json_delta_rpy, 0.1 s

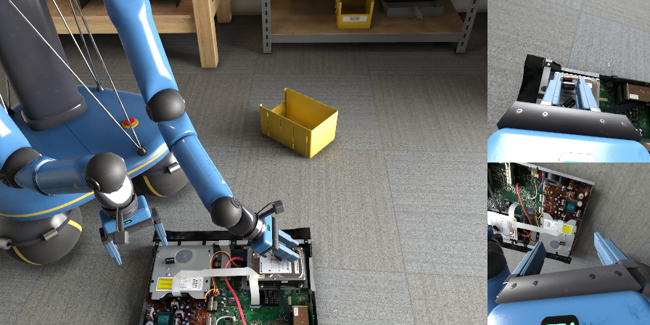R 490 -48 253, 8 4 -100, -28 -96 -6, 94. L 623 285 82, 46 54 -70, 76 -65 0, 30. Camera 1134 -207 1032, -61 43 -67, 62 78 -6

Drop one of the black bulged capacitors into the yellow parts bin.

{"left": {"position": {"x": -1.4, "y": -2.3, "z": 9.1}, "grip": 0.00}}
